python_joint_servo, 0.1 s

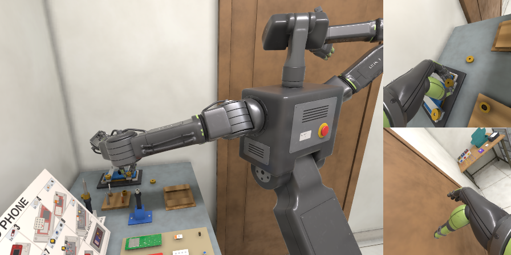R joints 34 144 30 141 -81 115 15, 215 -382 586, 82 -55 -14, -57 -80 -20, 96, tips 15 -12 123, 21 106 124, 4 106 125, -13 107 122, -28 104 102. L joints 59 66 -70 65 118 -62 -74, 498 436 61, 1 0 -100, -52 85 0, 18, tips 16 -31 124, 24 -64 125, 6 -64 125, -10 -43 56, -22 -41 51. Torso joints 432. Base. Camera -446 625 578, 83 -46 -32, -49 -87 -2
right.servo_j([0.592, 2.515, 0.529, 2.455, -1.415, 2.008, 0.260])
right.gripper.move(0.096)
right.move_thumb(0.015, -0.012, 0.123)
right.move_index(0.021, 0.106, 0.124)
right.move_middle(0.004, 0.106, 0.125)
right.move_ring(-0.013, 0.107, 0.122)
right.move_little(-0.028, 0.104, 0.102)
left.servo_j([1.036, 1.149, -1.217, 1.135, 2.065, -1.085, -1.287])
left.gripper.move(0.018)
left.move_thumb(0.016, -0.031, 0.124)
left.move_index(0.024, -0.064, 0.125)
left.move_middle(0.006, -0.064, 0.125)
left.move_ring(-0.010, -0.043, 0.056)
left.move_little(-0.022, -0.041, 0.051)
torso.move(0.432)
base.move(0.000, 0.000, 0.000)

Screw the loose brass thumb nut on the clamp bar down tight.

left.servo_j([1.112, 0.976, -1.195, 0.837, 2.045, -1.436, -1.705])
left.gripper.move(0.003)
left.move_thumb(0.015, -0.043, 0.121)
left.move_index(0.023, -0.059, 0.124)
left.move_middle(0.006, -0.058, 0.123)
left.move_little(-0.021, -0.041, 0.051)
